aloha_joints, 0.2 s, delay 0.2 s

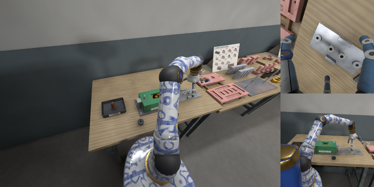R joints 16 43 -51 75 25 61 -153, 439 -455 87, 0 -30 -96, 0 96 -30, 142, tips 0 -93 140, 81 47 140, -81 47 140. Torso joints 429. Base. Head -18 46. Camera 17 126 605, 66 -21 -72, -31 -95 0
[0.280, 0.748, -0.883, 1.305, 0.434, 1.072, -2.672, 1.00, 0.000, -0.093, 0.140, 0.081, 0.047, 0.140, -0.081, 0.047, 0.140, 0.429, 0.000, 0.000, 0.000, -0.310, 0.798]

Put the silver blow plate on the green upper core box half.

[0.282, 0.754, -0.880, 1.311, 0.438, 1.058, -2.668, 1.00, 0.000, -0.092, 0.141, 0.079, 0.046, 0.142, -0.079, 0.046, 0.141, 0.429, 0.000, 0.000, 0.000, -0.310, 0.798]
